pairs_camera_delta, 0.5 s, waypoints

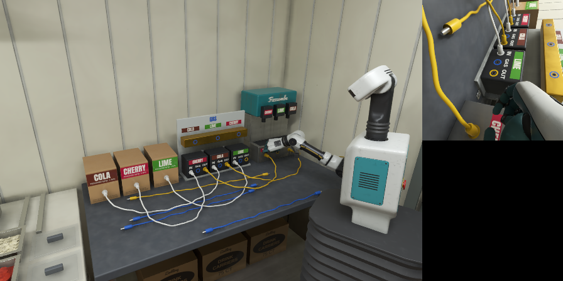R 362 73 1698, -18 35 92, -97 9 -23, 12, tips 18 28 106, 17 66 108, 7 44 74, -10 40 66, -21 40 59. Base. Camera 753, 0 -94 -35

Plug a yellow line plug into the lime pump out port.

position x=-19 y=+18 z=-61 rotation rx=-0.7 ry=+31.8 rz=+12.5 grip=-1 thumb thumb_x=+0 thumb_y=+0 thumb_z=+0 index index_x=+0 index_y=+0 index_z=+0 middle middle_x=+0 middle_y=+0 middle_z=+1 ring ring_x=+0 ring_y=+0 ring_z=+0 little little_x=+0 little_y=-1 little_z=+1 | base forward=+0 left=+0 turn_left=+0.0
